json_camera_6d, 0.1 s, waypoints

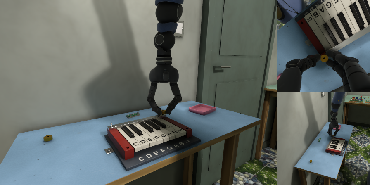R 99 68 575, 2 98 20, -99 -1 13, 15, tips 0 -21 176, 15 16 178, -15 18 178. Base. Camera 1047, -1 -98 -20
{"arm": {"position": [0.099, 0.068, 0.575], "rotation": [-0.134, 0.203, -0.970, -0.991, -0.008, 0.135], "gripper": 0.015, "thumb": [0.000, -0.021, 0.176], "index": [0.015, 0.016, 0.178], "middle": [-0.015, 0.018, 0.178]}, "base": [0.000, 0.000, 0.000]}

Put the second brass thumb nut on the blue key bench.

{"arm": {"position": [0.099, 0.067, 0.577], "rotation": [0.615, 0.145, -0.775, -0.789, 0.141, -0.599], "gripper": 0.000, "thumb": [0.000, -0.008, 0.172], "index": [0.015, 0.009, 0.175], "middle": [-0.015, 0.008, 0.175]}, "base": [0.000, 0.000, 0.000]}
